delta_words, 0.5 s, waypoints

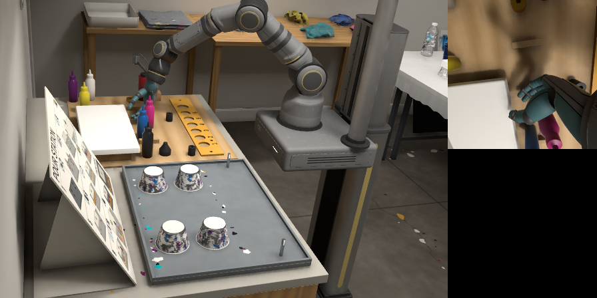R -221 691 1571, -56 42 -72, 26 91 33, 30, tips 13 18 105, 18 60 105, 3 61 105. Base. Camera 741, 5 45 89, 100 -10 0

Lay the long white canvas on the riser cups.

R left 32 down 4 near 41 tipaway 0 open 1t500500500i499500500m500500500 B500500500
